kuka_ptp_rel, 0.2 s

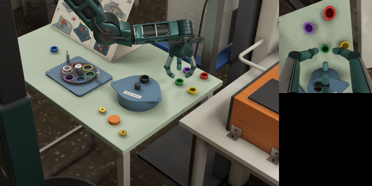R joints 30 27 66 40 -87 96, 521 -172 942, 4 -1 -100, -60 -80 -2, 46, tips 0 -31 152, 27 15 152, -27 16 152. Torso joints 843. Base. Camera -498 -1254 1979, 48 63 -61, 80 -60 1

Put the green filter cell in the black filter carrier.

PTP_REL {A1 -0.26, A2 0.99, A3 -3.11, A4 -0.71, A5 0.97, A6 -0.40}
